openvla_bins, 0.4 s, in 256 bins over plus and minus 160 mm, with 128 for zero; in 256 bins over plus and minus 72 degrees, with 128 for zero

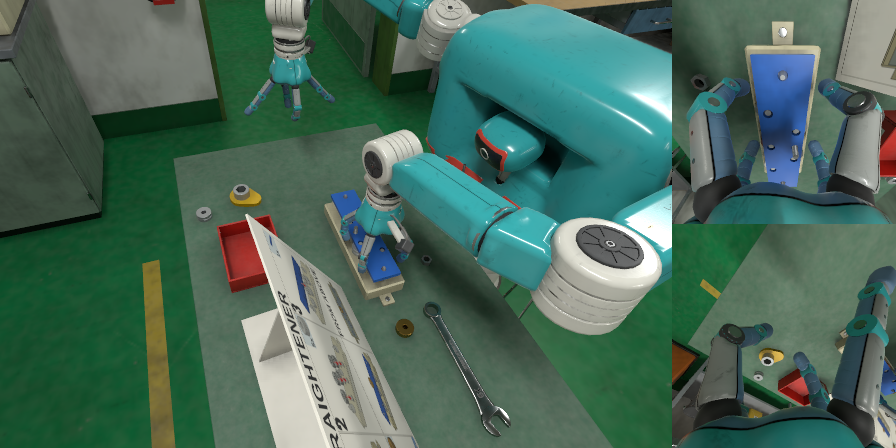R -99 -253 857, -6 66 75, 35 72 -60, 37, tips 0 -25 123, 94 0 111, 0 25 123, -94 0 110. L 70 42 732, -6 66 75, -42 67 -62, 95, tips 0 54 123, 54 0 123, 0 -54 123, -54 0 123. Base. Camera 640, 5 -66 -75

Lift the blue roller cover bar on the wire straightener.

128 128 128 128 128 128 75 128 128 128 128 128 128 128 128 128 128 128 128 128 132 133 128 128 128 189 128 126 128 126 128 128 128 130 128 130 128 128 128 128 128
